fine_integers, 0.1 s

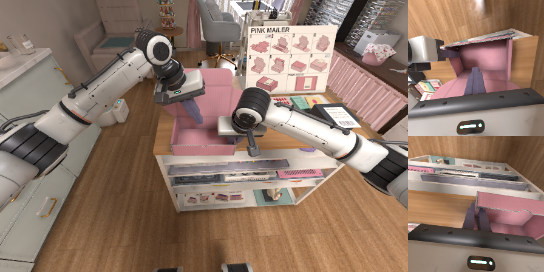R 522 -127 727, 38 -2 -93, 5 100 0, 9. L 558 -9 811, 14 -35 -93, 9 94 -34, 0. Base. Head -3 48. Camera 148 -4 1182, 67 -4 -74, -5 -100 0
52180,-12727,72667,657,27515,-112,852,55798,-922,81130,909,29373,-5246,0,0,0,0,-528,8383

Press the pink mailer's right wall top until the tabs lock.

52158,-12698,72467,661,27529,-81,436,56130,-5800,80778,963,29711,-7327,24,14,-2,-2,-520,8383
